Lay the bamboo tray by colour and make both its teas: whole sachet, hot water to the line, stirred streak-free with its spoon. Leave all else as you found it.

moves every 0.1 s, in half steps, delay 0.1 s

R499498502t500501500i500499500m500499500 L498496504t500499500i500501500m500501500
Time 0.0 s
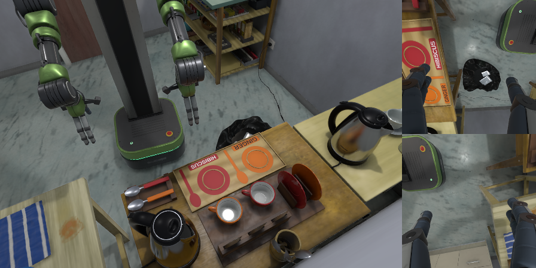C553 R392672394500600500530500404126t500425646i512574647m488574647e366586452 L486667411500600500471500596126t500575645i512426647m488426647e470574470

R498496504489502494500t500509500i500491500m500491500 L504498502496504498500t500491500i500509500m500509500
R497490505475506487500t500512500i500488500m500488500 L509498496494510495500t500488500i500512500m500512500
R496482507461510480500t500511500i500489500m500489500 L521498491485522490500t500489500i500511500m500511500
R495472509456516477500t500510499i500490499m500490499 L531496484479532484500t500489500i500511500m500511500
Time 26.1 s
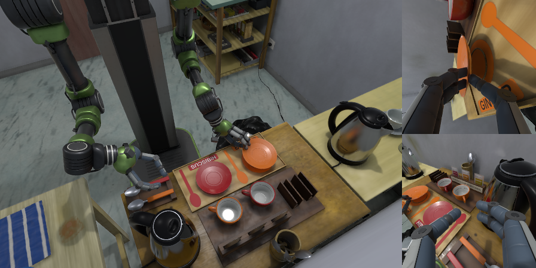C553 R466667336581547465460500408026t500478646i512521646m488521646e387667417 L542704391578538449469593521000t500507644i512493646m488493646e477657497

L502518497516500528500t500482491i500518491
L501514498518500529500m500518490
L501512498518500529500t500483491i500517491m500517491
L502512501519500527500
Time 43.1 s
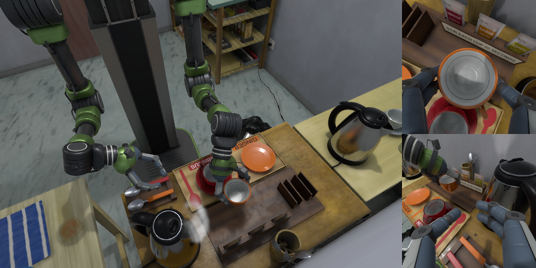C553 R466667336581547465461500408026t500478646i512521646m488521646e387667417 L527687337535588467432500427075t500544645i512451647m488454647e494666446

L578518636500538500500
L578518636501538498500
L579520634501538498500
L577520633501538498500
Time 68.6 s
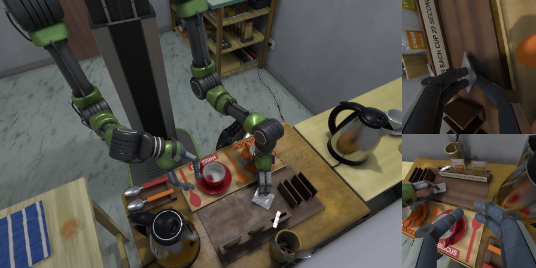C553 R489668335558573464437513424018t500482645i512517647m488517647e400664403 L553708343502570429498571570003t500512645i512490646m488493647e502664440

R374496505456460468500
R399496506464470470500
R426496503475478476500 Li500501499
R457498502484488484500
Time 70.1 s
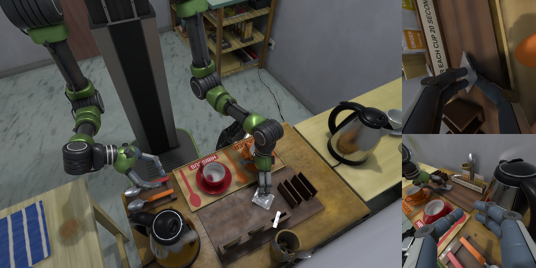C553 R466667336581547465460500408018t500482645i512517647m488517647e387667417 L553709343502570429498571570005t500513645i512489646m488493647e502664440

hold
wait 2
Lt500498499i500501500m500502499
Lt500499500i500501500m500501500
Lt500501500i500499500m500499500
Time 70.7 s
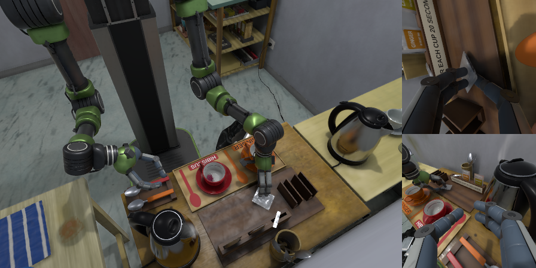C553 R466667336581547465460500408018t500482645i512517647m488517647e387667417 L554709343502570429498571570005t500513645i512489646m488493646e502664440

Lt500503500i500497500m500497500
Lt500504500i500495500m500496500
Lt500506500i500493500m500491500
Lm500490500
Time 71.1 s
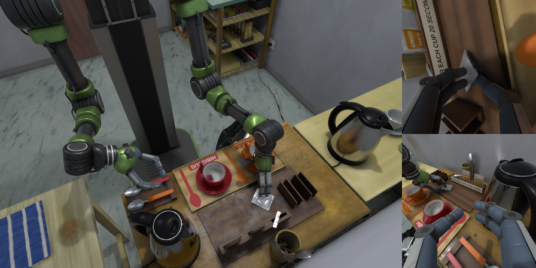C553 R466667336581547465460500408018t500482645i512517647m488517647e387667417 L554709343502570429498571570010t500516646i512487646m488491646e502664440

hold
Lm500496500
hold
hold
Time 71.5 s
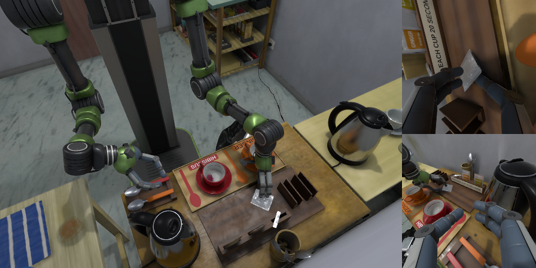C553 R466667336581547465460500408018t500482645i512517647m488517647e387667417 L554709343502570429498571570020t500519645i512482646m488481646e502664440

Lt500502500
L499494506
L497486512
L498474520
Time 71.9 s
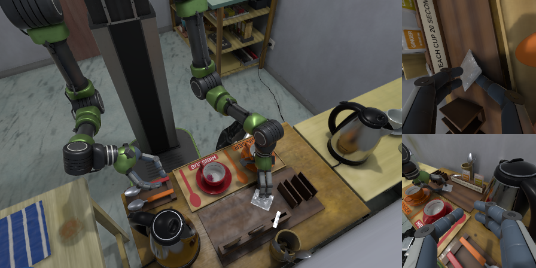C553 R466667336581547465460500408018t500482645i512517647m488517647e387667417 L554708343502570429498571570021t500520645i512482646m488481647e502664440

L499464522
L500448521t500499500
L498428515
L495414501494498503500
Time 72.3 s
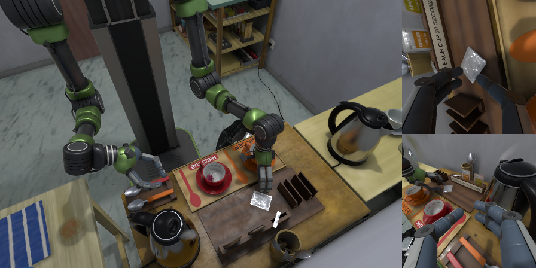C553 R466667336581547465460500408018t500482645i512517647m488517647e387667417 L553703346502570429498571570022t500521645i512482646m488481647e502665442

L482414475477492512500
L467426446463488527500
L454442420462484549500
L450456403468484567500
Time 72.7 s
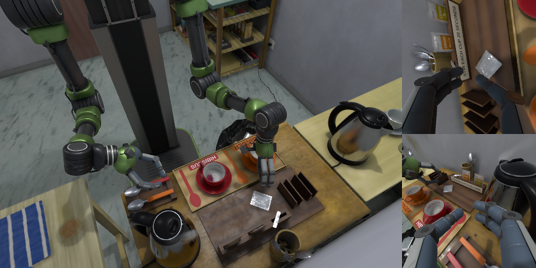C553 R466667336581547465460500408018t500482645i512517647m488517647e387667417 L551690343501563423491577563021t500520645i512482646m488481647e502665442

L447464397475484578500
L457470396480484581500
L477474401485480581500
L503484409491480578500
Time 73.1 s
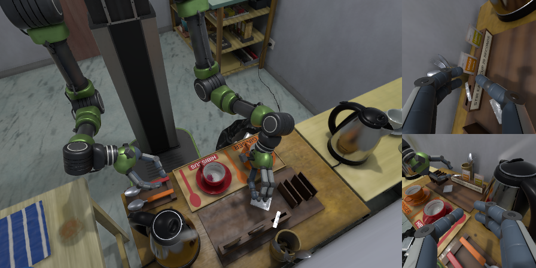C553 R466667335581547465460500408018t500482645i512517647m488517647e387667417 L542683326487547413455575548021t500520645i512482646m488481647e507662434

L520498422500484572500
L527516437508494558500
L521532461513506538500
L511534481511514520500
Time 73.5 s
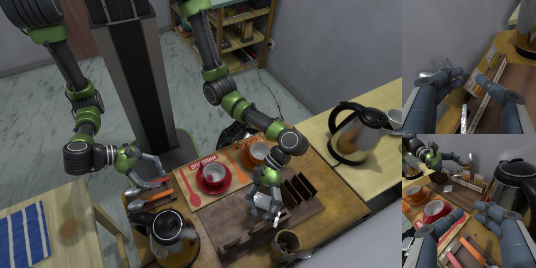C553 R466667336581547465460500408018t500482645i512517647m488517647e387667417 L544682312477538410424550541021t500520645i512482646m488481647e517656423

L503524495
L500510500503506502500
hold
hold
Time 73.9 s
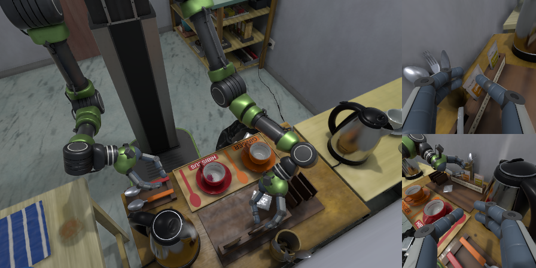C553 R466667336581547465460500408018t500482645i512517647m488517647e387667417 L545687309468540414422541548021t500520645i512482646m488481647e523651417

hold
L499510502502502501500t500498500i500502500m500502500
L501520503502504501500i500501500
L501532503503506502500t500495498i500503499m500504499
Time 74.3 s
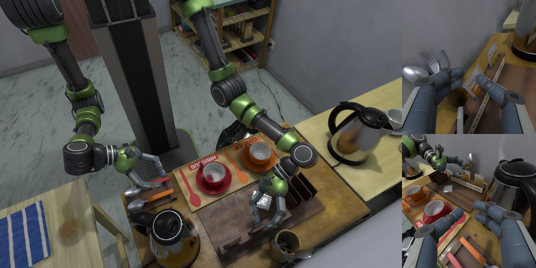C553 R466667336581547465460500408018t500482645i512517647m488517647e387667417 L545687309468540414422541548021t500520645i512482646m488481647e523651416

L502536504503508502500t500499500i500501500m500501500
L502538504503508502500t500496499i500503499m500503499
L502534504503506502500t500501500i500499500m500500501
Lt500497499i500502499m500503499
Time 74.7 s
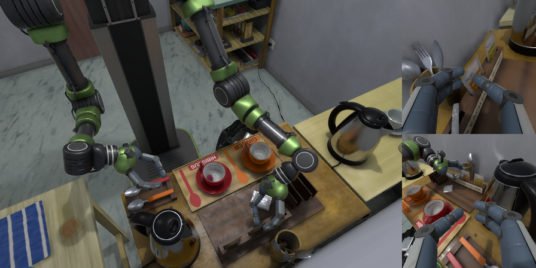C553 R466667336581547465460500408018t500482645i512517647m488517647e387667417 L546693310464541416424539552015t500516645i512484646m488484646e526648414

L499510502t500502501i500499501m500499501
Lm500499500
hold
hold
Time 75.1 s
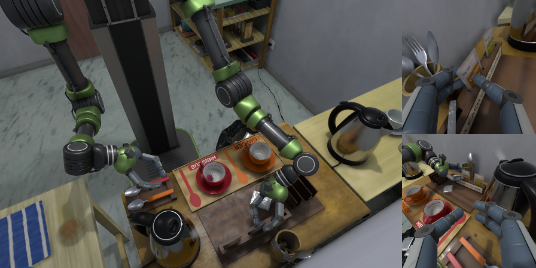C553 R466667336581547465460500408018t500482645i512517647m488517647e387667417 L546696310463542417424538553016t500517645i512483646m488484646e527647412

Lt500497500i500504500m500504500
Lt500496500i500505500
Lt500495500i500505500m500505500
Lt500501500i500505500m500505500
Lt500501500i500500499m500505500
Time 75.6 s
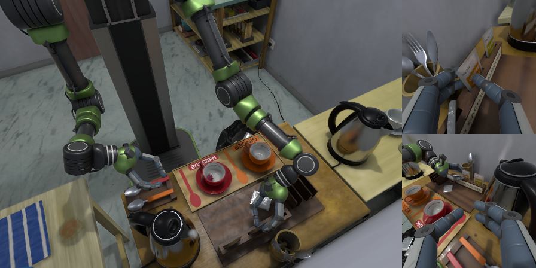C553 R466667336581547465460500408018t500482645i512517647m488517647e387667417 L546696310463542417424538553011t500515646i512486647m488488646e527647412

Li500499500m500505500
Lm500505500
Lt500498500i500502500m500501500
Lt500495498i500505498m500502498
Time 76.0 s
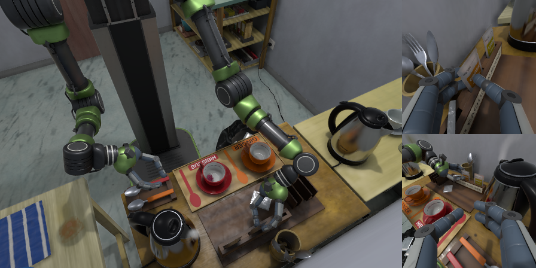C553 R466667336581547465460500408018t500482645i512517647m488517647e387667417 L546696310463542417424538553009t500516646i512486647m488493647e527647412

Lt500493497i500506498m500503498
hold
Lt500494498m500504498
hold
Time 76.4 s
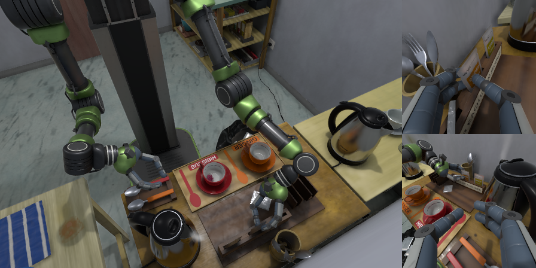C553 R466667336581547465460500408018t500482645i512517647m488517647e387667417 L546696310463542417424538553006t500514644i512489646m488493646e527647412

hold
Li500504499
hold
L499496502
L499486502498498499500
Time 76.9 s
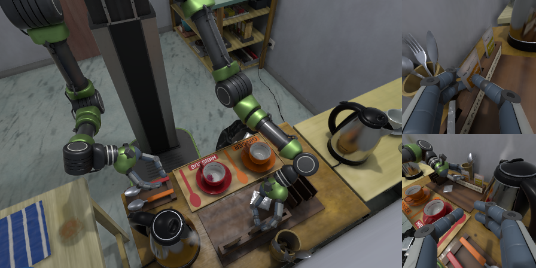C553 R466667336581547465460500408018t500482645i512517647m488517647e387667417 L546696310463542417424538553005t500513645i512489646m488493646e527647412

L499472502498496499500
L499462502497494498500
L498456499497494498500
L497456501496492495500
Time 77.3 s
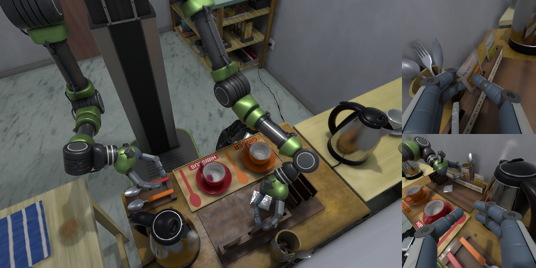C553 R466667336581547465460500408018t500482645i512517647m488517647e387667417 L546692310465542416423539551005t500513645i512489646m488493646e526648414

L494456503496488495500
L481464517498478492500
L466472531501466491500m500503499
L448476549506452494500
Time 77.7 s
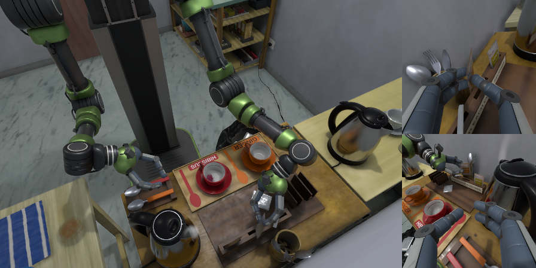C553 R466667335581547465460500408018t500482645i512517647m488517647e387667417 L545686311474542413421542544003t500512644i512490646m488494645e521652418

L435472559509440501500
L432472564511436509500
L434472561510440515500
L448478549507454516500
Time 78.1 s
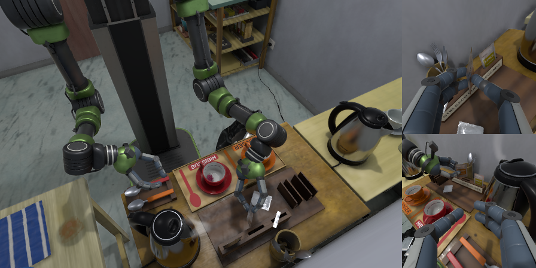C553 R466667336581547465460500408018t500482645i512517647m488517647e387667417 L536682320503547412410540518003t500512644i512490646m488494646e505663435

L464484534504466514500
L481492521501482510500
R499500502
hold
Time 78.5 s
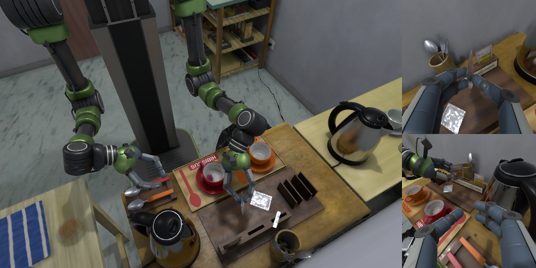C553 R466667336581547465460500408018t500482645i512517647m488517647e387667417 L530680326516550415406533502003t500512644i512490646m488494646e497666446

hold
hold
hold
R514492496504504505500m500499500
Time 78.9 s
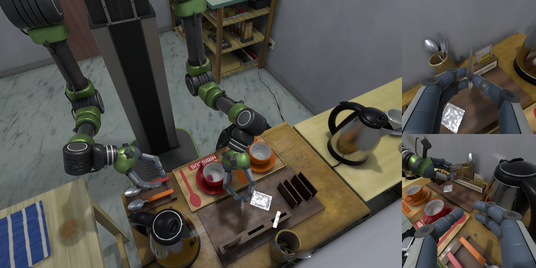C553 R466667336581547465460500408018t500482645i512517647m488517647e387667417 L530680326516550415405532502003t500512644i512490646m488494646e496666446

R531486490510510511500t500501500i500499500 Lt500492496i500507497m500507497
R559474479519518518500 Lt500486493i500512495m500512495
R582466471527526525500 Lt500484492i500513494m500513494
R605456464538538527500 Lt500485493
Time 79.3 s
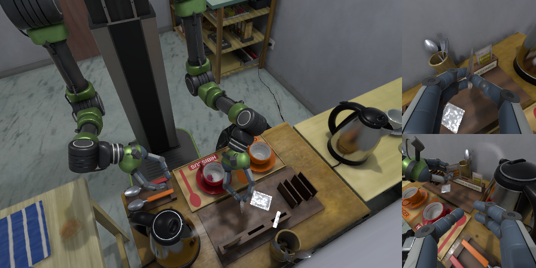C553 R471665333575555464454504411016t500483645i512516647m488516647e389667413 L530680326516550415405532502001t500511643i512491646m488494645e496666446

R618452460545548526500 Li500511495
R621450460550556522500 L499498502
R618450460552558519500
R612454464553560512500
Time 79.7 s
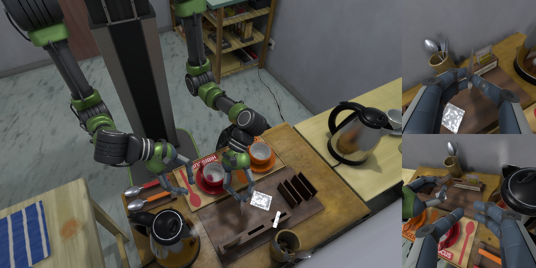C553 R490659326555575463431516429016t500483645i512516647m488516647e401663398 L530680326516550415405532502000t500510643i512492645m488495645e496666446

R607462468554560511500
R599488477555560514500
R594512486557558517500
R590530493559556518500
